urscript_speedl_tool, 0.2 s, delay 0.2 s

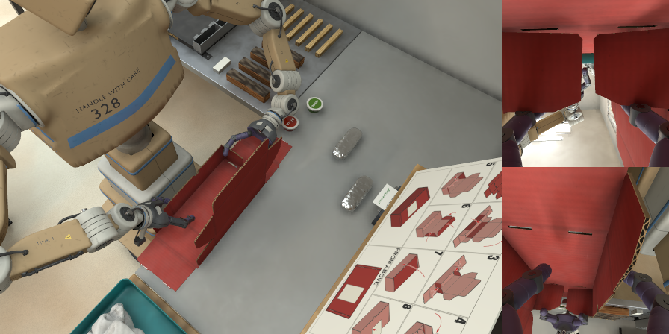R -210 1008 408, 40 80 45, -80 7 60, 75, tips 0 -47 146, 0 44 147. L -38 989 556, -60 12 -79, 80 2 -60, 81, tips 0 49 146, 0 -48 147. Base. Camera 1070, 0 88 48, 100 1 0

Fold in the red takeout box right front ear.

speedl(in_tool([0.073, -0.108, -0.020, 0.07, -0.01, -0.04]), a=5) # right
rq_move(102) # right
set_thumb([0.000, 0.000, 0.000]) # right
set_index([0.000, 0.000, 0.000]) # right
speedl(in_tool([-0.001, -0.003, 0.002, 0.00, 0.00, 0.00]), a=5) # left
rq_move(76) # left
set_thumb([0.000, 0.000, 0.000]) # left
set_index([0.000, 0.000, 0.000]) # left
set_base([0.000, 0.000, 0.00])
